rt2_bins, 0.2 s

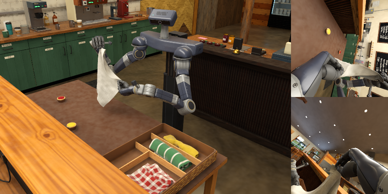R 472 -153 492, 44 81 -38, 14 36 92, 0, tips 14 47 121, 22 52 125, 3 55 125, -13 48 122, -28 50 109. L 491 36 315, -24 -93 29, -64 37 67, 0, tips 14 -42 124, 21 -48 125, 2 -48 126, -13 -47 121, -27 -49 109. Base. Camera 1449 1241 964, -63 -64 -44, -71 70 0

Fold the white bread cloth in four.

0 127 122 119 121 132 134 255 128 128 128 128 128 128 128 128 128 128 128 128 128 128 128 125 133 134 139 109 134 254 128 128 128 128 128 128 128 128 128 128 128 128 128 128 128 128 128 128
